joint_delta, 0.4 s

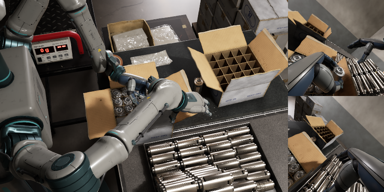R joints 147 44 38 108 85 53 -150, 576 -167 241, 0 0 -100, 98 17 0, 93, tips 15 -10 122, 21 103 119, 4 105 123, -13 105 119, -28 101 98. L joints 147 4 17 133 -57 59 75, 462 -57 192, 0 -96 -27, -98 -5 19, 32, tips 16 -24 122, 23 -72 123, 5 -72 123, -8 -29 64, -17 -31 56. Torso joints 777. Camera 279 -681 1147, 16 56 -81, 96 -28 0

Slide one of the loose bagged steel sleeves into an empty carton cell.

R499501500500500500499500 L483487509493519517480486t503481494i499510498m500512496r500500499l500500500
